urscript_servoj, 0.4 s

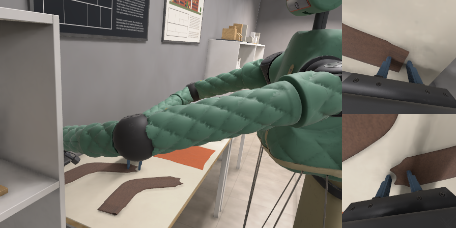R joints 59 46 -85 108 61 -79 147, 690 -190 14, 5 0 -100, 99 10 5, 42. L joints 74 14 -97 57 -99 62 -154, 982 2 15, 14 -11 -98, 35 94 -5, 42. Torso joints 782. Base. Camera 494 932 618, 3 -96 -28, -99 -6 8
servoj([1.0293, 0.8090, -1.4776, 1.8814, 1.0654, -1.3719, 2.5718]) # right
rq_move(157) # right
servoj([1.2975, 0.2446, -1.6998, 0.9984, -1.7296, 1.0831, -2.6930]) # left
rq_move(158) # left
set_torso([0.782])
set_base([0.000, 0.000, 0.0000])

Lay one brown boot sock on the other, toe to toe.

servoj([1.0282, 0.8026, -1.4751, 1.8681, 1.0676, -1.3700, 2.5730]) # right
rq_move(169) # right
servoj([1.2921, 0.2386, -1.6966, 0.9904, -1.7226, 1.0807, -2.7067]) # left
rq_move(170) # left
set_base([0.000, 0.000, 0.0001])
